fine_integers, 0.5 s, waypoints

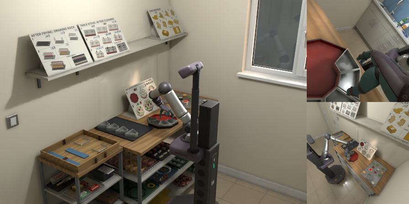R 407 -201 84, 1 1 -100, -90 -43 -1, 88, tips 15 -4 124, 24 98 125, 6 99 125, -10 41 64, -21 39 57. Base. Camera -1192 2254 1406, 54 -76 -37, -82 -58 0
40696,-20147,8442,-26449,16766,-94,8776,1477,-441,12413,2399,9808,12526,626,9861,12520,-987,4054,6408,-2119,3872,5719,0,0,0

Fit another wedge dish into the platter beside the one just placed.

44174,-10659,8556,-30961,4988,-106,8794,1478,-444,12410,2403,9812,12523,629,9938,12516,-987,4054,6608,-2043,3867,5892,13,-1,-1
